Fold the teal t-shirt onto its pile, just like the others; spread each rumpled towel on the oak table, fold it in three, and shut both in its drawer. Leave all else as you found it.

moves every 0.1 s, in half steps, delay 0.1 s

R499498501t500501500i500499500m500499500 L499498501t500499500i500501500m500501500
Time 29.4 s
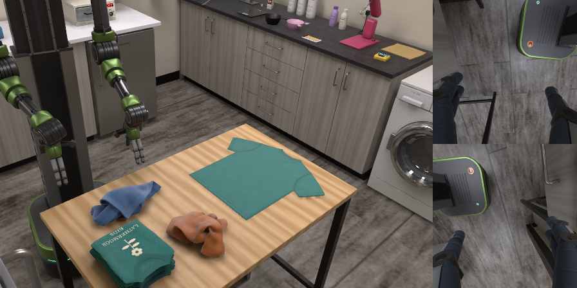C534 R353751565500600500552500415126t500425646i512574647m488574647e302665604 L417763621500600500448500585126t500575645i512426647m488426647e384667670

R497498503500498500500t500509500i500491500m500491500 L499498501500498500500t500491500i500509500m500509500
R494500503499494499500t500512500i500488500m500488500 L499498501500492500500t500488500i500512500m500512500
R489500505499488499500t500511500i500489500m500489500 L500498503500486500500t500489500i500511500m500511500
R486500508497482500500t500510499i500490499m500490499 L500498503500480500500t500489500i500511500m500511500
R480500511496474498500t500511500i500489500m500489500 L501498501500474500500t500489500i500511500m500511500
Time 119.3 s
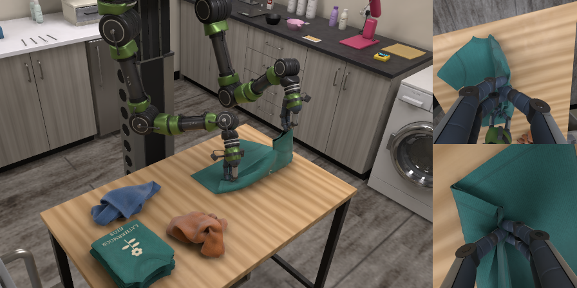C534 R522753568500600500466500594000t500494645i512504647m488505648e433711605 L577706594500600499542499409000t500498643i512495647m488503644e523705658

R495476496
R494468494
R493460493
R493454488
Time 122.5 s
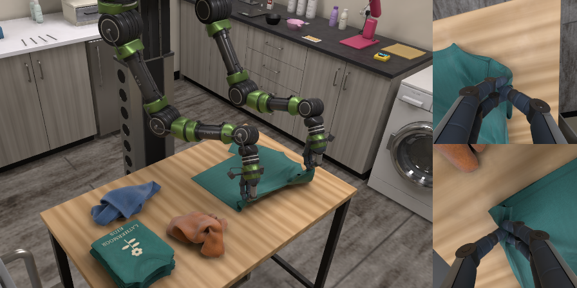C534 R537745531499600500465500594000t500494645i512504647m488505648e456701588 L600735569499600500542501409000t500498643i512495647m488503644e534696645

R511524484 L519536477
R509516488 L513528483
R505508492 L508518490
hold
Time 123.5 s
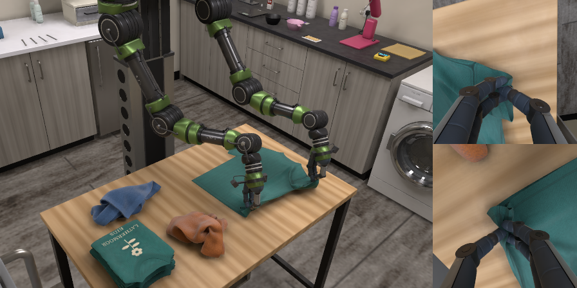C534 R540750527500600500464500593000t500494645i512504647m488505648e458699586 L605744564500600500542500409000t500498643i512495647m488503644e537692642

R497494502499498498500 L493480507496500498500
R497490502495498496500 L486466511495500496500
R495486503494498494500 L482456516494500494500
R496484505493500493500 L478448521493500493500
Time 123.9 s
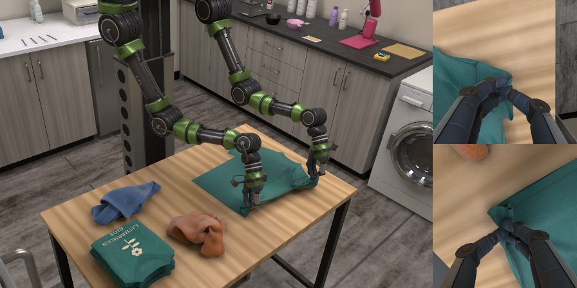C534 R540749527501600498463502593000t500494645i512504647m488505648e457700586 L604741565501600499542498409000t500498643i512495647m488503644e536694643

R494482506492500491500 L474446526490500492500
R493484507492500491500 L472446527490500492500
R491484508490500492500 L468450532490500492500
R489486509490500492500 L465454535490500492500
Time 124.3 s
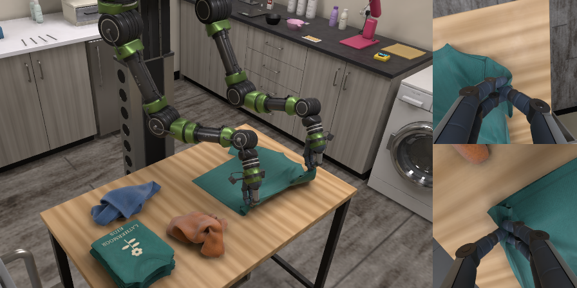C534 R540747528506600494463507593000t500494645i512504647m488505648e454702588 L600732568506600494542492409000t500498643i512495647m488503644e532698648

R488486512489500490500 L460460539489502490500
R487488513489500490500 L460468541489502490500
R485490514489500490500 L456474543489500490500
R485492514489500490500 L454482547489500490500
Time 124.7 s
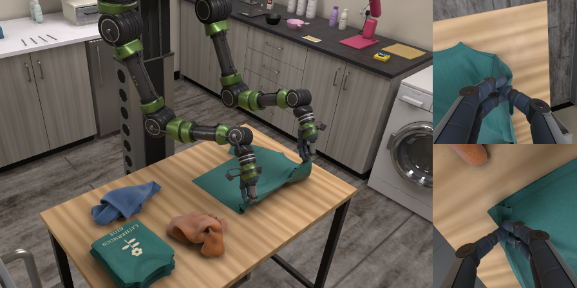C534 R538745529511599489464515592000t500494645i512504647m488505648e450704591 L594726574511599488540484410000t500498643i512495647m488503644e525703654

R484494517489500490500 L452488548489500490500
R484496517489500490500 L451496549489500490500
R483498515489500490500 L451502549489500490500
R483500515489500490500 L450510552489500490500
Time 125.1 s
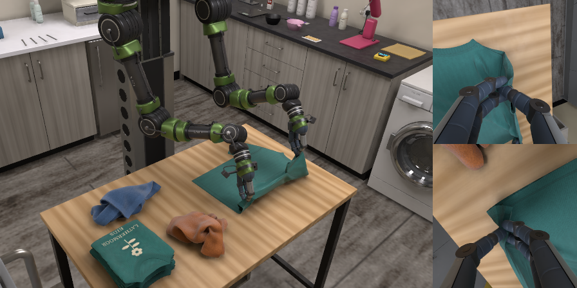C534 R536744531516597483465522591000t500495645i512504647m488505648e445707595 L587725581516597482540477411000t500498643i512495647m488503644e517708663

R483502515489500490500 L450516552489500490500
R483504518489500490500 L451524549489500490500
R483504518488500488500 L452528548489500490500
R483508518489500490500 L453534546489500490500
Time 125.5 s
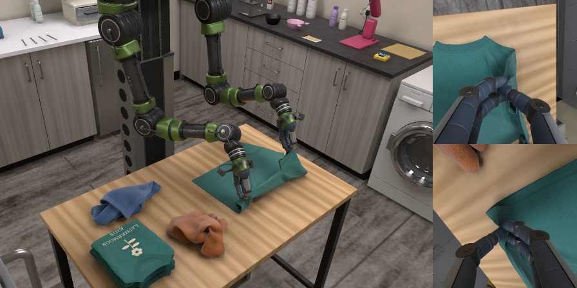C534 R534744534521595477466529589000t500495645i512504647m488505648e439709598 L580728589522595476538469413000t500498643i512495647m488503644e506711674

R484508517489500490500t500531479 L455536544489500490500
R485512514489500490500 L456542543490500492500
R486512516489498490500 L460544541490500492500
R485512514490500492500 L463548539490500492500
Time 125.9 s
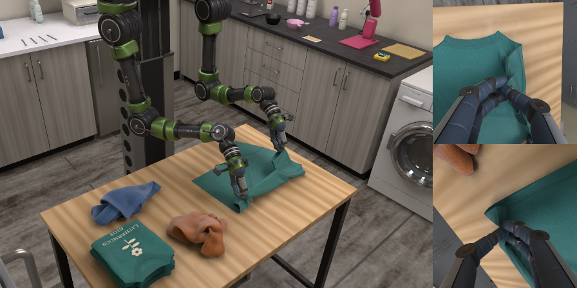C534 R532746536526592472468536588000t500495645i512504647m488505648e433710601 L573734596526592471536463415000t500498643i512495647m488503644e495712686

R485514514490500492500 L464550536490500492500
R488514512490500492500 L467550534490500492500
R488516512491500494500 L470550531491500494500
R490512511491500494500 L474546526493500493500
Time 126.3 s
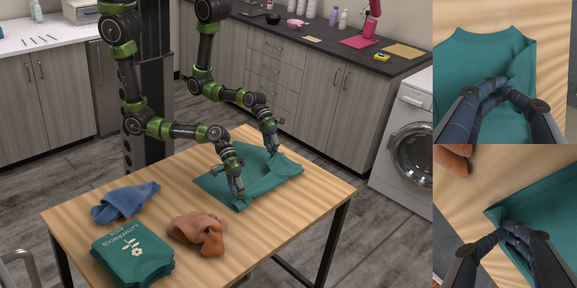C534 R530748538530589467469542585000t500495645i512504647m488505648e428711604 L568741601530589466535457417000t500498643i512495647m488503644e486711695

R489512509494500494500 L476542522494500494500
R493510507495500496500 L481532519495500496500
R493506504497500495500 L485524514495500496500
R495504503
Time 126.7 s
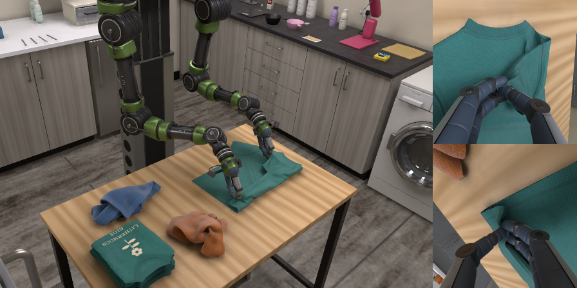C534 R529750539533587464471546584000t500495645i512504647m488505648e425712605 L564748604533587463533453418000t500498643i512495647m488503644e481709701

R497502502499500498500 L494508506
hold
hold
hold
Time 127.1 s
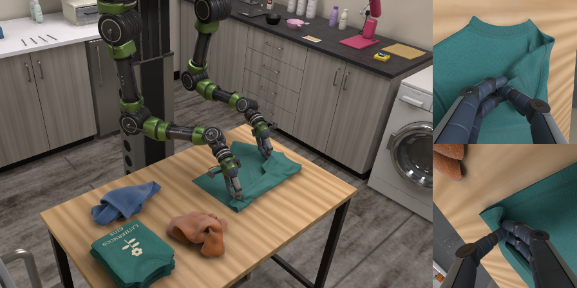C534 R528751539533587463471547584000t500495645i512504647m488505648e424712606 L564749605534586462533452419000t500498643i512495647m488503644e479709702

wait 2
R497498502 L494500501
R495500503 L490502504
R494500506 L489502505
R493502507 L488504507
R493500507 L486504508
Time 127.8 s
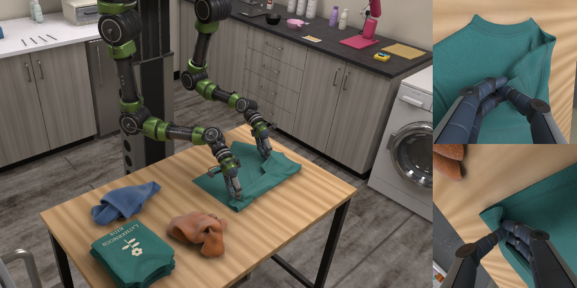C534 R528751539533587463471547584000t500495645i512504647m488505648e424712606 L563750606533586462533452419000t500498643i512495647m488503644e479709703

R493502507 L485504507
R493500507 L485504507
L487504506
R495500503 L490504506
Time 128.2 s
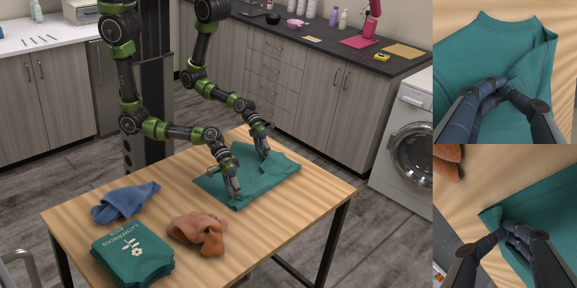C534 R527751540533587463471547584000t500495645i512504647m488505648e423712607 L561751607534586462533452419000t500498643i512495647m488503644e477708705

hold
hold
L498498501
hold
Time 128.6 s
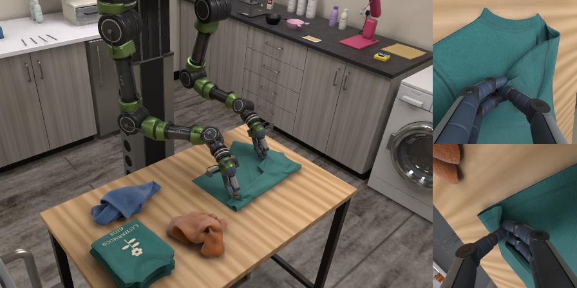C534 R527751541533587463471547584000t500495645i512504647m488505648e422712607 L560751607533586462533452419000t500498643i512495647m488503644e477708706

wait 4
Rt500528481i500476485m500475485 Lt500477484i500523487m500514491
R497498502t500513491i500491493m500490492 Lt500494494i500509493m500501497
Rt500491499i500510498m500508498 Lt500515501i500491499m500483502
Rt500482500i500517499m500516499 Lt500524503i500483500m500482502
Rt500479502i500519500m500518500 Lt500527504i500480501m500479504
Rt500485502i500514501m500514501 Lt500525504i500483501m500482504
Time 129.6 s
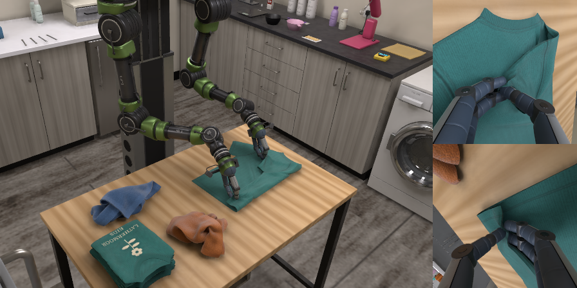C534 R526751541533587463471547584004t500489644i512510645m488510646e422712607 L560751607533586462533452419000t500505642i512490646m488496643e477708706

Rt500495501i500506501m500506501 Lt500509501i500494500
Rm500501500 Lt500501500
R499498503m500499500 L500498500t500499500i500501500m500499500
Rt500501500 L500496500t500495498i500503499m500504499
R498496504 Lt500492497i500506498m500507498
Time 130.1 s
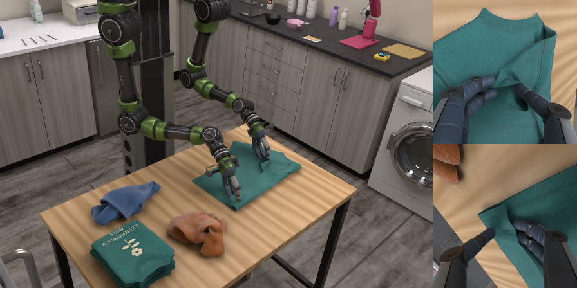C534 R526751541533587463471547584029t500476646i512522646m488523646e422712607 L560751607534586462533452419030t500525646i512476647m488481646e477708706

R498494504 L498494501i500506498
R496492505 L498492501t500495499i500504499m500504499
R496490505 L500490500t500499500i500501500m500501500
R495488503501500502500 L499490498501500502500t500501501i500500501
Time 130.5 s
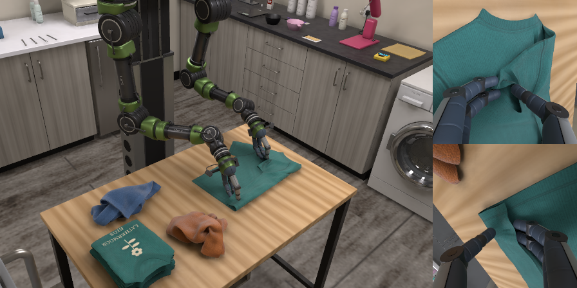C534 R526750541533587463471547584028t500477646i512522647m488522646e422712607 L560750607534586462533452419017t500518643i512482645m488487645e477708706

R495486503506500506500 L502488496506500506500t500502501i500499501m500499501
R495484503510500508500 L502484492511500510500t500505502i500496501m500491501
R495480503512500512500 L503480489514500510500m500491502
R495478503512502512500 L504476488515500512500i500497501
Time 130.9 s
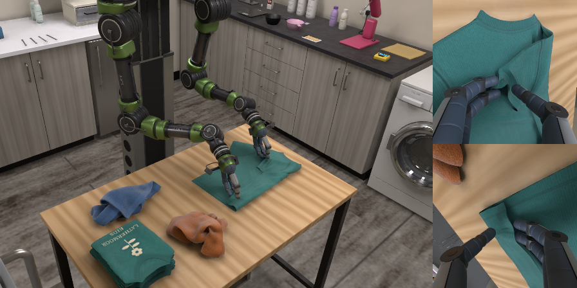C534 R526749542531588465470544585028t500477646i512522647m488522646e422712607 L560749606531588464534455418020t500520644i512481646m488485646e478708704

R494474506515502512500 L506474487515500512500
R493472507515500512500 L504472488516500514500m500499500
R489470509516500514500 L503470489516500514500
R486470511516500514500 L503468489516500514500
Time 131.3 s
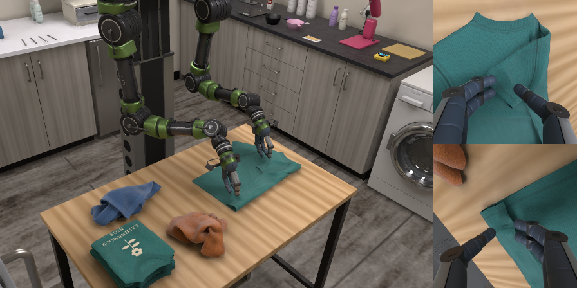C534 R525745543525592472468536588028t500477646i512523647m488522646e425712605 L561745604525592472536464414028t500523645i512478647m488478647e483710699

R482466516516500514500 L502468492517500516500
R475468520516500514500 L502468492516500514500
R473468524516500514500 L501466494516498514500
R473470524515500512500 L500468496514498510500
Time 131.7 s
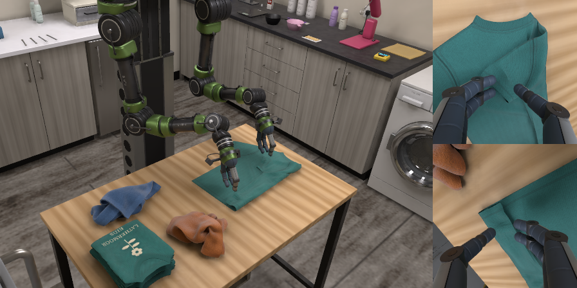C534 R522741545518596479466526590028t500477646i512523647m488522646e428711604 L561741603518596480539474412028t500523645i512478647m488478647e489712693

R477474519511500510500 L498474497511500510500
R482482516509500506500 L499482498509500506500
hold
L498494501
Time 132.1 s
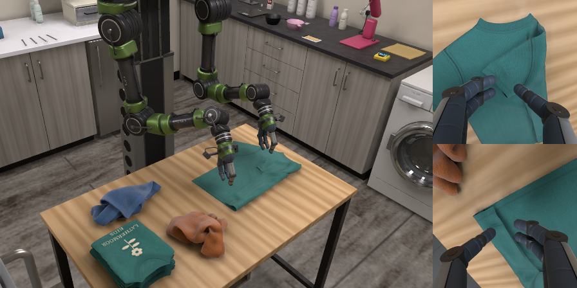C534 R518737548513598486464518592028t500477646i512523647m488522646e429711604 L562737602512598486541482410028t500523645i512478647m488478647e494712688

R497496502
hold
hold
hold
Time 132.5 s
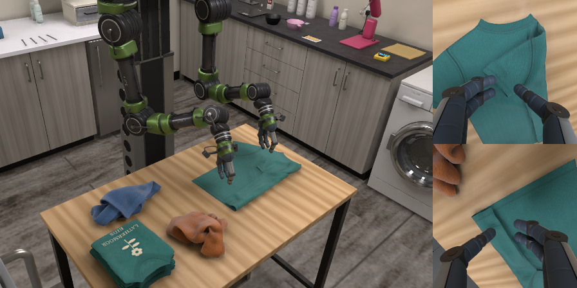C534 R518736549512598487464516592028t500477646i512523647m488522646e429711604 L561736602512599487541484410028t500523645i512478647m488478647e495712687

R491500505501498502500t500502500i500498500m500499500 L492498510501500502500t500499500i500502500m500502500
R482500513502496503500t500509497i500493498m500494498 L482498520502500503500t500493498i500506498m500506498
R471500522503492505500t500503499i500497499m500498499 L468500536505500504500t500498499i500502499m500502499
R463498528504490507500t500510497i500492498m500492498 L458500547506500506500t500491497i500507498m500507498
R459498532505488509500t500500501i500500501m500500501 L453500553507500507500t500499500i500501500m500501500
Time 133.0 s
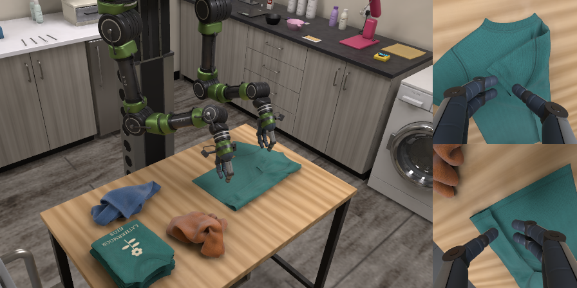C534 R516736550511599488462515591019t500482644i512518646m488519645e428712604 L560736605510599488541485410020t500519644i512481646m488482646e493712689

R455500535508488509500t500505498i500496499m500496499 L452500555507500507500t500494499i500505499m500505499
R457500533508488509500t500494502i500504501m500503501 L452500555507500507500t500505502i500497501m500497501
R456502532508488509500i500503501 L453502553509500506500
R458502531507486507500 L453502553509500506500
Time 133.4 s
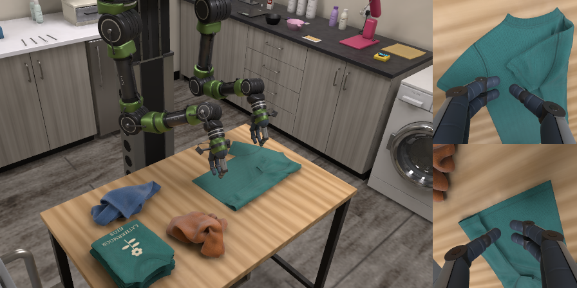C534 R509736555507599492456510589014t500485643i512516645m488517645e423712606 L552736613507599492541490410014t500515644i512484645m488485645e488711695

R456504532507486507500m500502501 L453504553507500507500i500498501
R454508533506488506500 L450508557506500506500
R455514535503488505500 L449514558506500506500
R455520535503488505500 L450520557
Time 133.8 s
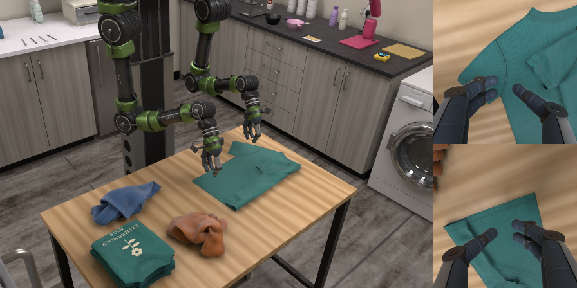C534 R503737560503600496449505586023t500479645i512519647m488520646e417712609 L545737622503600496542495409023t500521645i512480646m488481646e482710701

R457524533503486505500 L451524554505500504500
R461528529505486504500 L457528548505500504500
R468530524505488504500 L462530542
R475534520504492502500 L471534532
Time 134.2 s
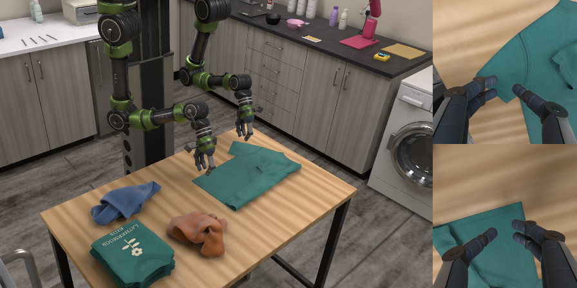C534 R496741565501600498443502582023t500479645i512519647m488520646e410712612 L537741630501600498542498409023t500521645i512480647m488481646e474706710

R480538517 L476538526501500502500
R486540511 L482540520
R489538509 L486540516
R493534504 L492534510
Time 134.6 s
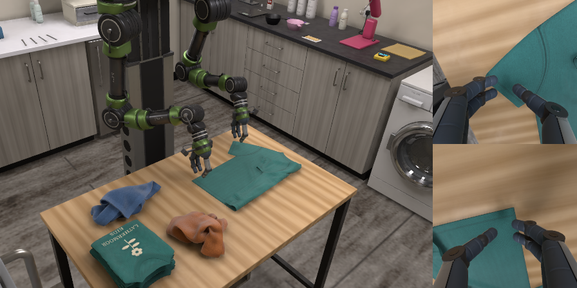C534 R492746568500600500440500580023t500479645i512519647m488520646e405712614 L533746635500600499542500409023t500521645i512480647m488481646e470703715

R495528503 L494526506
L497516502
hold
hold
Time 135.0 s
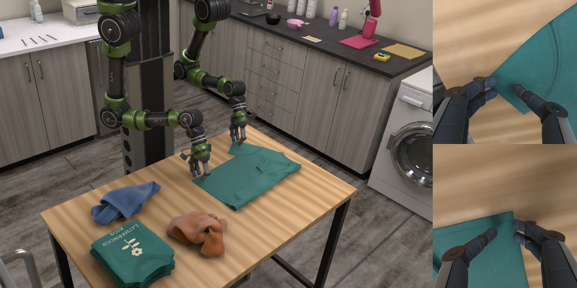C534 R492751569500600500440500580023t500479645i512519647m488520646e403711614 L532751636500600500542500409023t500521645i512480647m488481646e468702717

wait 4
L500500500
hold
hold
R500502500 L500502500
R502506499 L500506500
R503510498 L498510501
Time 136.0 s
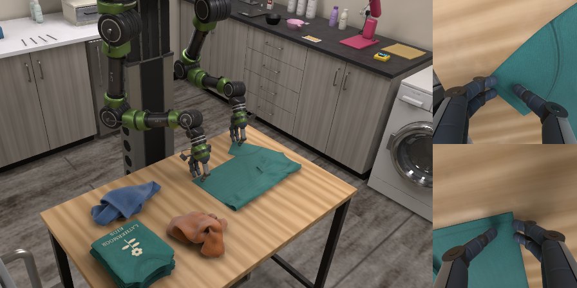C534 R492751569500600500440500580023t500479645i512519647m488520646e403711614 L532752636500600500542500409023t500521645i512480647m488481646e469702717

R504512495 L498512501
R504512495 L498512501
R501510497 L498510501
R500510500 L498510501
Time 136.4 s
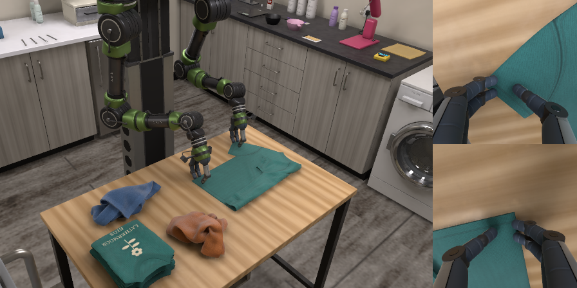C534 R492753568500600500440500580023t500479645i512519647m488520646e403711614 L532753636500600500542500409023t500521645i512480647m488481646e468702717

Lm500499501
hold
Lt500500501
L498506501m500498501
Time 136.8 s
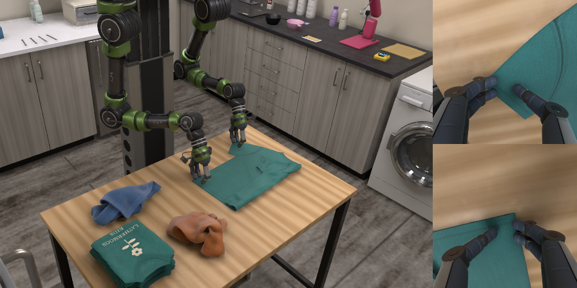C534 R492754568500600500440500580023t500480645i512519647m488520646e403711614 L532754636500600499542499409023t500521645i512480646m488481646e468702717

Rt500499501
R500504500 L498504501
Rm500499500 Lm500498501
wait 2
Rt500504500i500495500m500495500 L500506500t500495500i500505500m500504500
R502506499
R502504496t500505500i500495500 L501506497t500494500m500505500
R502504496t500505500i500495500m500495500 L502504496t500494500i500505500m500504500
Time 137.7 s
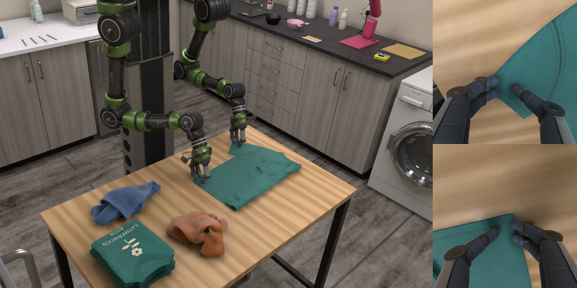C534 R493754568500600499440501580016t500483645i512516647m488516646e403711614 L532753636500600499542499409017t500517646i512484647m488484646e468702717

R502506496i500495500m500495500 L501504494t500495500i500505500m500504500
R502506496t500504500i500495500 L501506494t500494500i500505500m500504500
R502504496t500504500i500495500m500495500 L501506494t500494500i500505500m500504500
R504504495t500504500i500495500m500495500 L502506496t500495500i500505500m500504500
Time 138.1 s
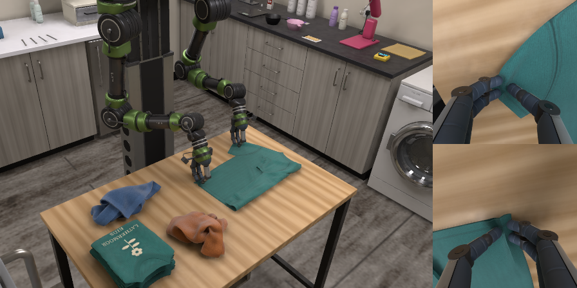C534 R493754567500600499440500580007t500487645i512511647m488512646e404712614 L533753634500600499542499409007t500512646i512488647m488488646e469702716

Rt500504500i500495500m500495500 L501506497t500494500i500505500m500504500
Rt500504500i500495500m500495500 Lt500494500i500505500m500504500
Rt500504500i500494500m500495500 Li500505500m500504500
R499506498t500504500i500494500m500495500 Lt500499500i500506500m500504501
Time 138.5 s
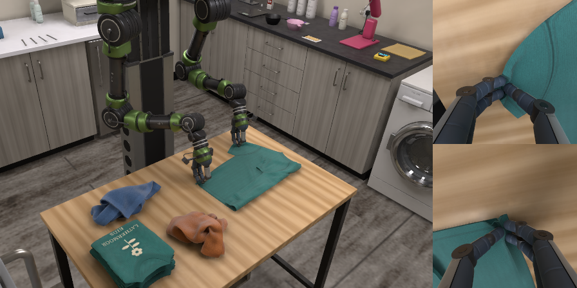C534 R494754566500600500440500580000t500491645i512506647m488507647e405712614 L533753634500600499542499409000t500506646i512493647m488492646e470703716

Rt500503500i500494499m500494499 L499506503i500506499m500505500
Rt500500499m500493499 Li500506499m500505500
R498506501t500513494i500489495m500489495 Lt500498499i500503499
Rt500524486i500480489m500481489 L500506500t500486493i500511494m500509495
Rt500533479i500474484m500475484 Lt500475485i500519489m500518490
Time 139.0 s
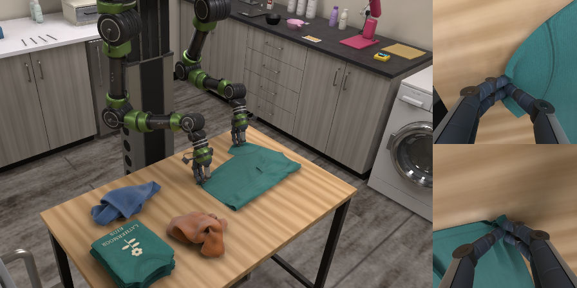C534 R494753566500600500440500580000t500490646i512504647m488504647e405712614 L533753634500600499542499409000t500507646i512496648m488495647e470703716

Lt500467478i500526484m500525485
Rt500530480m500476486 Lt500470479i500523486
Lt500474482m500521487
hold
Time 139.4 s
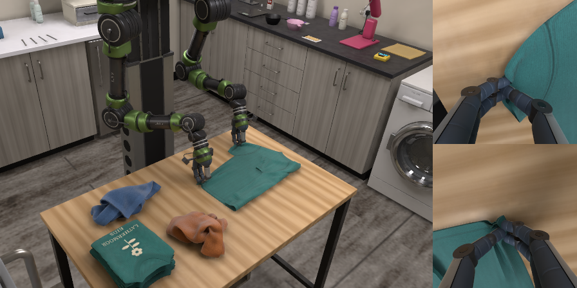C534 R494754566500600500440500580000t500493645i512503647m488504646e405712614 L533754634500600499542500409000t500500643i512500645m488499645e470703716

hold
Lm500520488
hold
L500500500
R499500498 L500496500503500501500
R499498498501500502500 L500490500
R499494498502500503500 L502486499504500502500
R500492500504500502500 L501482497
R500490500504500502500 L501480497504500502500
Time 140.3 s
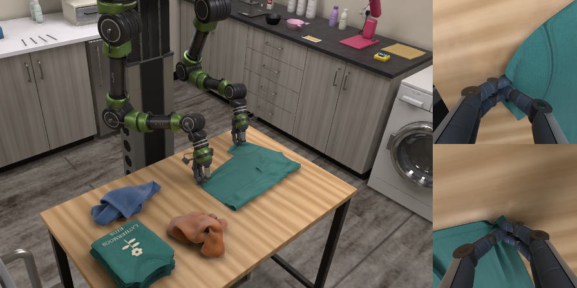C534 R494753566499600500440499580000t500493645i512503647m488504646e406712614 L533753634499600501542501409000t500500643i512500645m488499645e471703715

R500490500504500502500 L501480497
R500488500 L500480500504500502500
R500488500504500502500 L500482500
R500488500 L502482499504500502500
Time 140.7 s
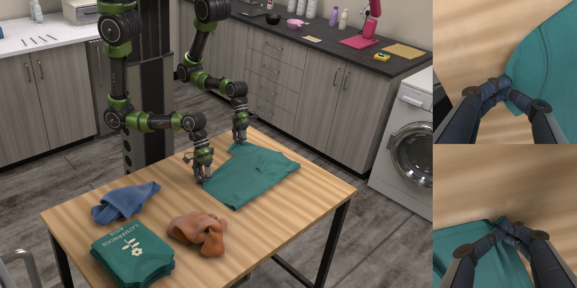C534 R494752566498600502440497580000t500493645i512503647m488504646e407712613 L533750633498600503542503409000t500500643i512501645m488499645e472704714

R500490500504500502500 L502484499
Lt500478485i500518489
Lt500478484
hold
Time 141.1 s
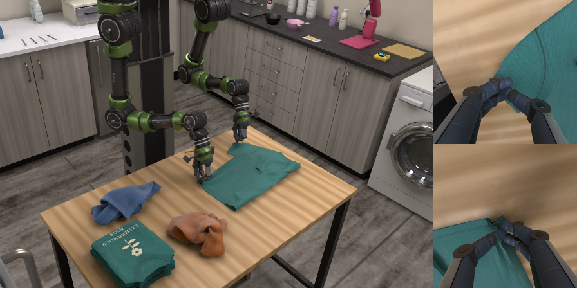C534 R494750566497600504440495580000t500493645i512503647m488504646e409712612 L534747633497600504542505409000t500498642i512503644m488501644e474705712

L498498501t500498499i500500499m500502499
hold
Lt500497499i500502499m500504499
Lt500493495i500505497m500507496
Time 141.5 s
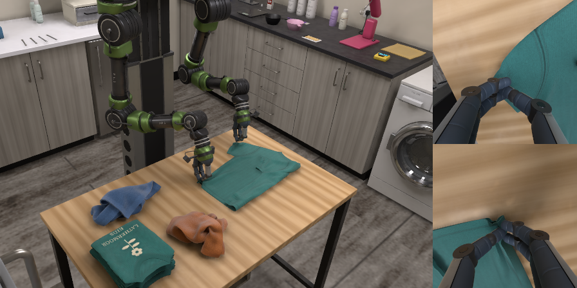C534 R494750566496600504440494580000t500493645i512503647m488504646e409712612 L534747633497600504542505409000t500500642i512500645m488498645e474705712

Lt500496498i500503499m500505498
Lt500501500i500498501m500500499
Lt500503501i500497502m500498501
Lt500506502i500495502m500496501
Lm500497501
Lt500505501
Lt500505501i500495501
Lt500510502i500490502m500492502
L500500500t500520503i500480503m500483502
L500500500497500499500t500527503i500476503m500477502
L502500499496500498500t500524502i500476503m500480501
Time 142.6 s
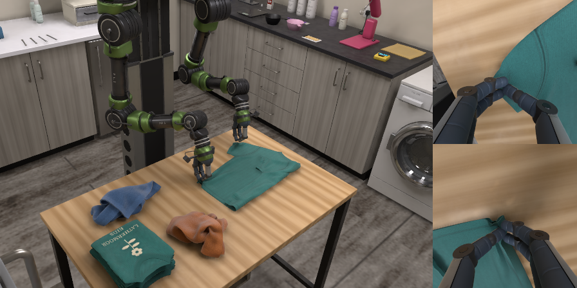C534 R494750566496600504440494580000t500493645i512503647m488504646e409712612 L534747633497600504542505409004t500511643i512491646m488489647e474705712

L502500499495500496500t500513500m500488500
L500500500495500496500t500504500i500494500m500495500
L500500500495500496500m500499500
Lt500499501m500501500
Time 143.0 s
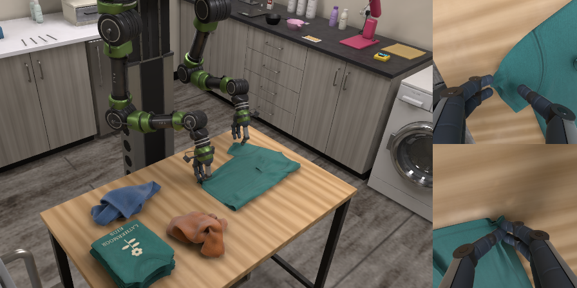C534 R494750566496600504440494580000t500493645i512503647m488504646e409712612 L534747633499600502542502409037t500528644i512474648m488474647e473705713

L500502500496502498500t500499501i500501500
L500504500t500498501
L500508500i500501499
L499510498
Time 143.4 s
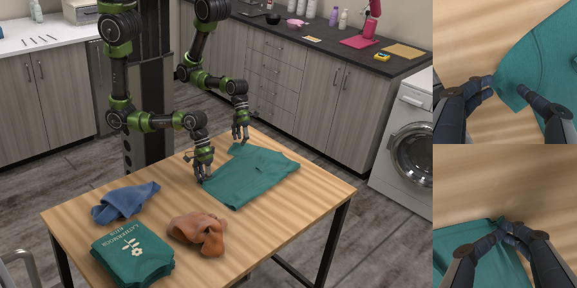C534 R494750566496600504440494580000t500493645i512503647m488504646e409712612 L534748633500600500541500409035t500527645i512474647m488475647e472704714

L500512500m500501500
L500510500t500499500i500501500
hold
hold
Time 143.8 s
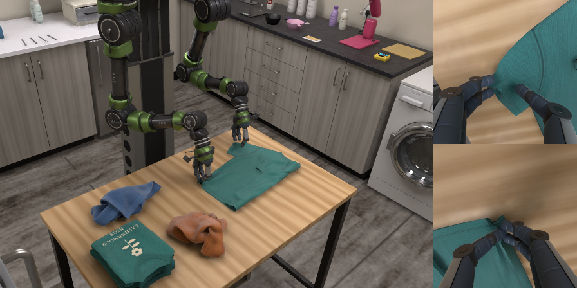C534 R494750566496600504440494580000t500493645i512503647m488504646e409712612 L534749632500600500541500409033t500526646i512475647m488475647e472704714

hold
L498502501
L497508499
L495514496
L494520494
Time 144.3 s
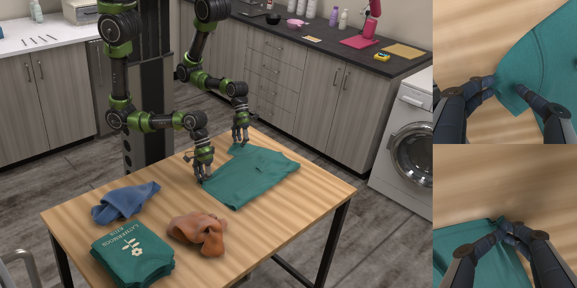C534 R494750566496600504440494580000t500493645i512503647m488504646e409712612 L534750632500600500541500409033t500525645i512476647m488475647e472704714

L496522493
L497520495
L498514497
L497510499
